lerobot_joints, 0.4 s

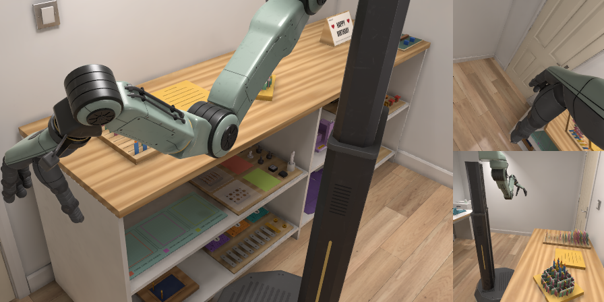R joints -77 51 80 -40 -115 55, 342 628 369, 0 0 -100, 100 0 0, 115, tips 19 -13 148, 26 125 149, 5 117 150, -16 123 146. Torso joints 737. Base. Camera -168 1098 914, 29 -78 -56, -93 -37 4
{"j1.pos": -77.2, "j2.pos": 51.1, "j3.pos": 79.6, "j4.pos": -40.3, "j5.pos": -114.8, "j6.pos": 54.6, "grip.pos": 100, "thumb_x.pos": 19.4, "thumb_y.pos": -12.8, "thumb_z.pos": 147.6, "index_x.pos": 26.3, "index_y.pos": 125.1, "index_z.pos": 149.0, "middle_x.pos": 5.1, "middle_y.pos": 117.5, "middle_z.pos": 150.0, "ring_x.pos": -16.2, "ring_y.pos": 122.8, "ring_z.pos": 146.0, "t1.pos": 736.7, "forward.pos": 0.0, "left.pos": 0.0, "turn_left.pos": 0.0}

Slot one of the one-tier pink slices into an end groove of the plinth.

{"j1.pos": -77.2, "j2.pos": 51.1, "j3.pos": 79.6, "j4.pos": -40.2, "j5.pos": -114.8, "j6.pos": 54.6, "grip.pos": 72, "thumb_x.pos": 19.3, "thumb_y.pos": -12.8, "thumb_z.pos": 147.6, "index_x.pos": 20.0, "index_y.pos": 125.1, "index_z.pos": 148.1, "middle_x.pos": 8.1, "middle_y.pos": 52.5, "middle_z.pos": 91.0, "ring_x.pos": -13.5, "ring_y.pos": 48.4, "ring_z.pos": 83.5, "t1.pos": 736.7, "forward.pos": 0.0, "left.pos": 0.0, "turn_left.pos": 0.0}
